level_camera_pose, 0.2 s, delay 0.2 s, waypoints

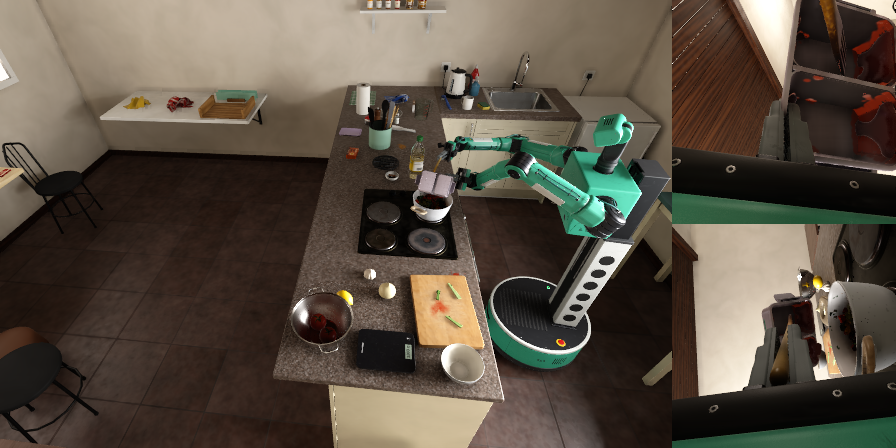R 554 1077 1802, -72 2 -70, -1 100 4, 8. L 542 1046 1570, -89 -38 -25, -23 86 -46, 2. Base. Camera 1305, -2 65 76, 100 3 0
R639769701428502430499600504008 L636762643411462475477586454002 B500500500

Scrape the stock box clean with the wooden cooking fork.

R634765691429511431504599512000 L636761643411462475476586454000 B500501500
